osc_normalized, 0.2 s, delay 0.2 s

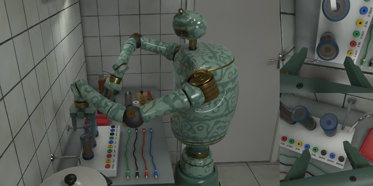R 495 -109 237, 43 22 -88, 48 -88 1, 70. L 587 114 208, 2 -1 -100, -100 9 -2, 78. Base. Camera 354 1298 896, -3 -92 -40, -100 4 -3

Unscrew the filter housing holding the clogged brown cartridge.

[0.000, 0.000, 0.000, 0.000, 0.000, 0.000, -0.27, -0.008, 0.011, -0.096, -0.002, 0.007, 0.000, -0.42, 0.000, 0.000, 0.000]
